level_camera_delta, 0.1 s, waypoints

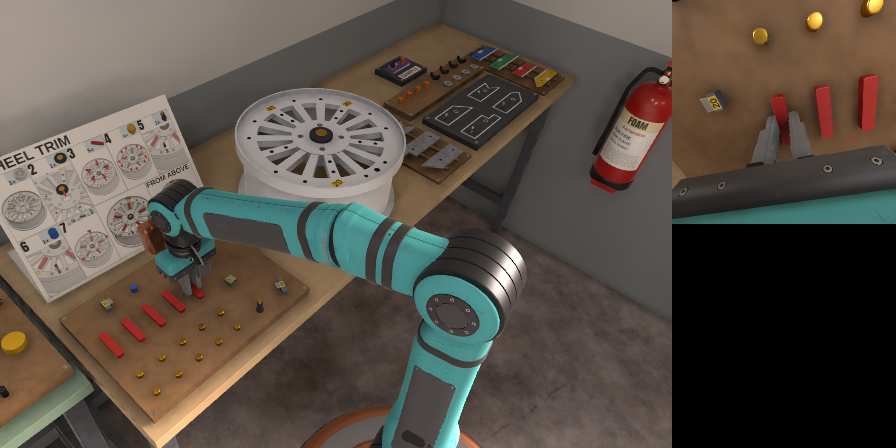R -233 905 716, 0 100 0, -65 0 -76, 14. Base. Camera 919, 6 70 71, 100 -8 0

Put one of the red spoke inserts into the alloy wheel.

R500490500500500500487 B501499500
